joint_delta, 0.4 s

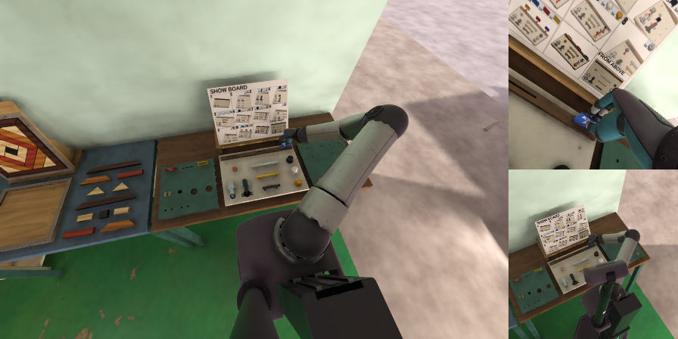R joints 52 71 37 91 38 -8 -87, 602 -173 941, 4 4 -100, 100 3 4, 0, tips 15 38 124, 24 51 125, 5 51 125, -10 43 56, -22 42 51. Torso joints 884. Base. Head -12 60. Camera 7 139 1753, 49 -10 -87, -20 -98 0

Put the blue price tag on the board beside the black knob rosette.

R501511501494495498499500t502518493i497490495m500491495r500500500l500500500 B500500500
